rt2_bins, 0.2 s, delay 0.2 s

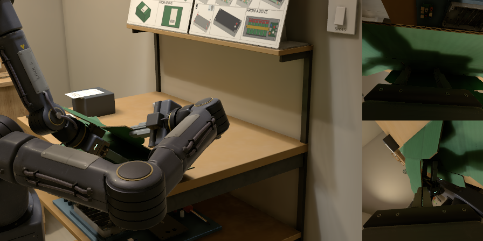R 405 -156 896, -32 90 -31, -47 -43 -77, 2. L 403 -53 798, 78 0 -63, 0 100 0, 60. Base. Camera -160 -1176 1287, 54 79 -30, 82 -57 -3

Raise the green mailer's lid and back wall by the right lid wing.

0 135 128 133 132 147 125 255 128 128 128 128 128 128 116 128 128 128
